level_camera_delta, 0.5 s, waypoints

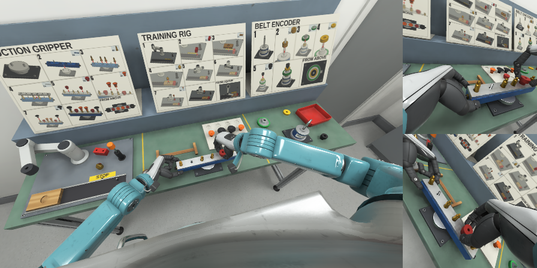R 82 531 291, 0 100 1, -55 -1 84, 24, tips 15 27 124, 21 66 126, 4 66 126. L -86 571 248, 76 62 20, 25 -1 -97, 17, tips 15 -26 124, 14 -69 125, 6 -45 63. Base. Head -14 54. Camera 616, 0 81 58, 100 0 0

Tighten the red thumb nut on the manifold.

R500500500499528500480t503526491i499480493m500489496 L500500499500500500485t503465486i507536484m500500500 B500500500
